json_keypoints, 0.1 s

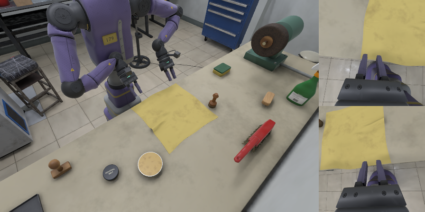R 245 -12 891, 72 8 -69, 0 -99 -11, 21. L 253 204 878, 67 0 -74, 0 -100 0, 21. Camera 727 -277 1414, -51 42 -75, 63 77 1
{"right": {"points": [158.4, -22.1, 973.6, 244.7, 8.0, 893.1, 244.9, -32.5, 888.5]}, "left": {"points": [172.3, 204.1, 966.8, 252.7, 183.6, 877.6, 252.6, 224.6, 877.5]}}

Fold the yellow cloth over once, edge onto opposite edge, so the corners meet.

{"right": {"points": [148.6, -19.6, 952.2, 233.8, 2.0, 867.9, 233.6, -38.7, 867.2]}, "left": {"points": [160.6, 195.9, 954.8, 239.7, 175.7, 864.6, 239.7, 216.8, 864.6]}}
